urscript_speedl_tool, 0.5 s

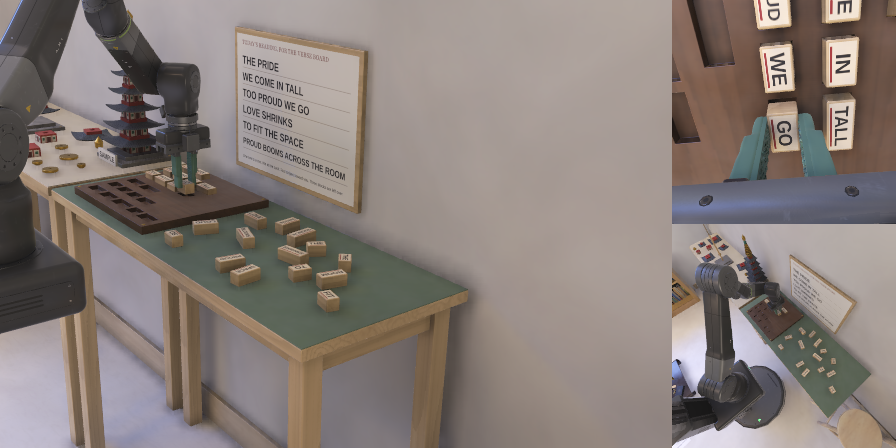R -321 535 1748, 2 100 -1, 77 -1 63, 23. Base. Camera 1324, 1 34 94, 100 -3 0

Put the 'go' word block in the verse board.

speedl(in_tool([0.001, 0.000, 0.022, 0.00, 0.01, 0.00]), a=5)
rq_move(232)
set_base([0.000, 0.000, 0.000])
